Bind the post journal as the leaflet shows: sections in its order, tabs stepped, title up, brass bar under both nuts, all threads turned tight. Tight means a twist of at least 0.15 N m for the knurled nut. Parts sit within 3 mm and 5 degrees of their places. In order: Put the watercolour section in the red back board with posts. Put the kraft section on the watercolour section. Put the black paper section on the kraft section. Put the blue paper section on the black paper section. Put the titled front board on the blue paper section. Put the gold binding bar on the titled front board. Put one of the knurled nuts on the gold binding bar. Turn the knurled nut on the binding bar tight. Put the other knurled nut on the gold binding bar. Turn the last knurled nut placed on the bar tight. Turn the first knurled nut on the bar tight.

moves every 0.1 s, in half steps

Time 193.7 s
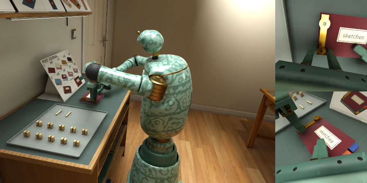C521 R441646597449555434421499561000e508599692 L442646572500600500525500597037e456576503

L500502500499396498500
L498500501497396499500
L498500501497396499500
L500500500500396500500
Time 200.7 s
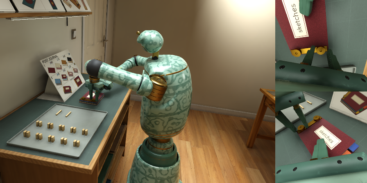C521 R441646597449555434421499561000e508600692 L442647572500600500593500463037e457571504

L498500501500396500500
L500502500499396498500
L500502500499396498500
L498500501500396500500
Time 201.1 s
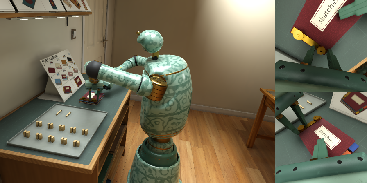C521 R441646597449555434421499561000e508600692 L442647572500600500592500539037e456573504

L498500501500396500500
L500500500500398500500
L500500500497398499500
L500500500499396498500
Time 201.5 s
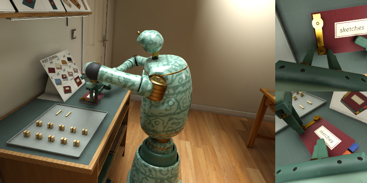C521 R441646597449555434421499561000e508600692 L442647572500600500537500593037e456575503

L498500501500396500500
L498500501500398500500
L500502500499396498500
L500500500499396498500
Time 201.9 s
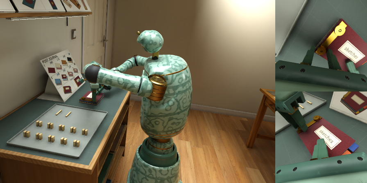C521 R441646597449555434421499561000e508600692 L442647572500600500460500592037e455578502

L498500501498396501500
L500500500497398499500
L500500500499398498500
L497500499500396500500
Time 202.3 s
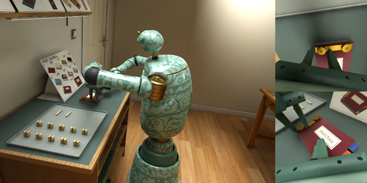C521 R441646597449555434421499561000e508600692 L442646572500600500407500537037e455581502

L498502501500396500500
L500502500500424500500
L500500500499466498500
hold
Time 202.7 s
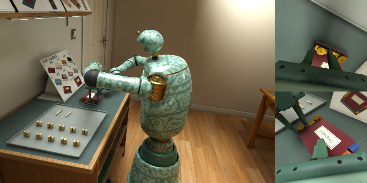C521 R441646597449555434421499561000e508600692 L442647572500600500400500493037e455583501

hold
L498500501501546502463
L498500501501590502500
L500500500500604500500
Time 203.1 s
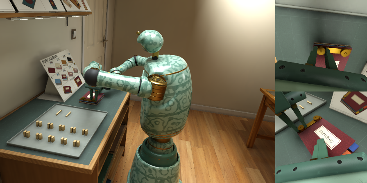C521 R441646597449555434421499561000e508600692 L442647572500600500406500535023e455582502

L500500500500604500500
L500500500500604500500
L502502499500604500500
L502502499501606502500
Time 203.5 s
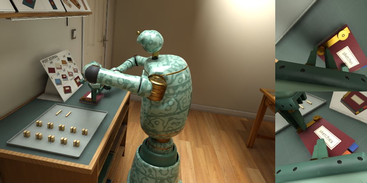C521 R441646597449555434421499561000e508600692 L442647572500600500459500591023e455578503

L502502499501606502500
L502502499500604500500
L502502499500604500500
L502502499500604500500
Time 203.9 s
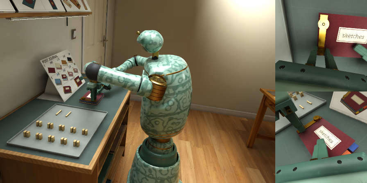C521 R441646597449555434421499561000e508600692 L442647572499600500537500593023e456575503

L501502497500604500500
L501502497500604500500
L501502497500606500500
L501502497500606500500
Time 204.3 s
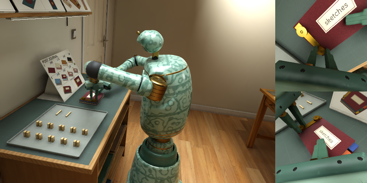C521 R441646597449555434421499561000e508600692 L442647572500600500592500539023e456573504

L501502497500604500500
L501502496500604500500
L501502496500604500500
L499502496498604501500
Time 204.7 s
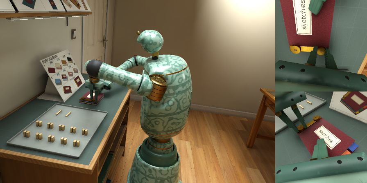C521 R441646598449555434421499561000e508600692 L442647572500600500592500462023e457571504

L499502496499604503500
L499502496501604502500
L499502496500604500500
L499502498500604500500
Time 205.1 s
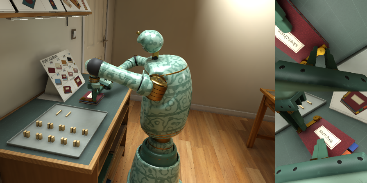C521 R441646597449555434421499561000e508600692 L442647572500600500538500407023e457570505

L499502498501604502500
L497502499501604502500
L497502499500604500500
L497502499500604500500
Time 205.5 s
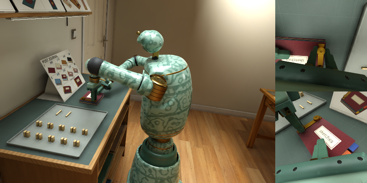C521 R441646597449555434421499561000e508600692 L442647572500600500461500408023e457569505

L497502499500598500500
L498502501500562500500
hold
hold
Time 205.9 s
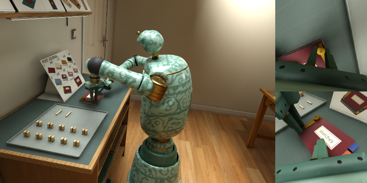C521 R441646597449555434421499561000e508600692 L442647572500600500430500429023e458568506

hold
L500502500500500500514
L500500500500492500500
L500500500500456500500
